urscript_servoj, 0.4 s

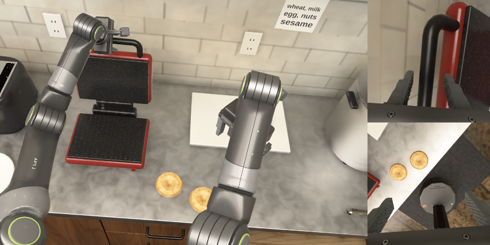R joints 119 -7 6 26 -116 32, 610 76 466, 0 0 -100, 0 -100 0, 110. L joints 57 62 59 -144 87 -69, 653 670 365, 57 32 -76, -54 -55 -64, 46. Torso joints 821. Camera 197 -105 1137, 43 39 -81, 74 -67 8
servoj([2.0785, -0.1145, 0.1104, 0.4607, -2.0278, 0.5634]) # right
rq_move(0) # right
servoj([0.9941, 1.0818, 1.0212, -2.5050, 1.5119, -1.2002]) # left
rq_move(149) # left
set_torso([0.821])

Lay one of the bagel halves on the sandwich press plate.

servoj([2.0756, -0.1141, 0.1137, 0.4600, -2.0287, 0.5635]) # right
servoj([0.9201, 1.1212, 1.3283, -2.4383, 1.6972, -1.0115]) # left
rq_move(111) # left
